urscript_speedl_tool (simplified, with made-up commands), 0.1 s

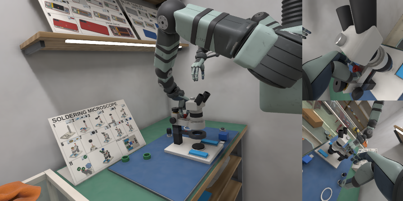R 269 76 976, 0 100 0, -72 0 -70, 65, tips 12 1 104, 20 78 106, 6 78 105, -8 34 55. L 139 229 800, -1 100 0, -77 -1 -64, 11, tips 13 -23 104, 13 -57 105, 5 -38 58, -9 -35 52. Base. Camera 420, -2 18 98, 99 11 0

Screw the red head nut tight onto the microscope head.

right: speedl(in_tool([0.000, 0.000, 0.000, 0.00, 0.00, 0.00]), a=5)
right: rq_move(52)
right: set_thumb([0.000, 0.000, 0.000])
right: set_index([0.000, 0.000, 0.000])
right: set_middle([0.000, 0.000, 0.000])
right: set_ring([0.000, 0.000, 0.000])
left: speedl(in_tool([0.000, 0.000, 0.000, 0.00, 0.00, 0.00]), a=5)
left: rq_move(255)
left: set_thumb([-0.028, 0.005, -0.003])
left: set_index([0.000, 0.000, 0.000])
left: set_middle([0.000, 0.000, 0.000])
left: set_ring([0.000, 0.000, 0.000])
set_base([0.000, 0.000, 0.00])
